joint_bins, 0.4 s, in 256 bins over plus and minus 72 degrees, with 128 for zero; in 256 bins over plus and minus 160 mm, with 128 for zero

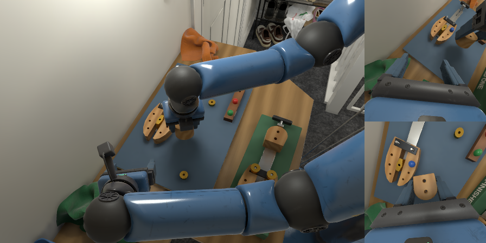R joints -45 36 63 -14 -101 -81, 511 135 88, 14 -20 -97, -84 -55 -1, 53. L joints 29 19 83 46 -99 99, 567 310 110, 34 -62 -71, -87 -49 0, 84. Torso joints 803. Base. Camera 320 488 672, 28 -51 -82, -91 -40 -6

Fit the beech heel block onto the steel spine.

143 123 143 153 124 179 131 128 128 128 128 128 128 227 128 128 128 128
